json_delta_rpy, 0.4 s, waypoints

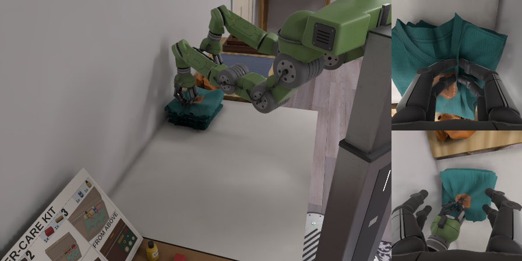R 679 133 205, 22 22 -95, -81 -50 -30, 110, tips 18 -63 147, 18 63 147, -18 62 147, -18 -63 147. L 655 255 82, 0 -1 -100, 85 52 0, 0, tips 19 9 144, 18 -6 143, -18 -7 144, -18 9 144. Base. Camera -579 984 916, 70 -43 -57, -56 -83 -5

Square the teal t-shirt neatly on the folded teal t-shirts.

{"right": {"position": {"x": 0.0, "y": -0.1, "z": -0.1}, "thumb": {"thumb_x": 0.0, "thumb_y": -0.1, "thumb_z": 0.0}, "index": {"index_x": 0.0, "index_y": 0.8, "index_z": -0.1}, "middle": {"middle_x": 0.0, "middle_y": 0.2, "middle_z": -0.1}, "ring": {"ring_x": 0.0, "ring_y": -0.4, "ring_z": -0.1}}, "left": {"position": {"x": 2.3, "y": 1.8, "z": -1.1}, "rotation": {"roll": 0.5, "pitch": 0.3, "yaw": 0.1}, "thumb": {"thumb_x": 0.0, "thumb_y": -29.0, "thumb_z": -19.0}, "index": {"index_x": 0.0, "index_y": 38.0, "index_z": -29.0}, "middle": {"middle_x": 0.0, "middle_y": 38.9, "middle_z": -28.9}, "ring": {"ring_x": 0.0, "ring_y": -40.0, "ring_z": -30.0}}, "base": {"forward": -0.1, "left": 0.0, "turn_left": 0.0}}
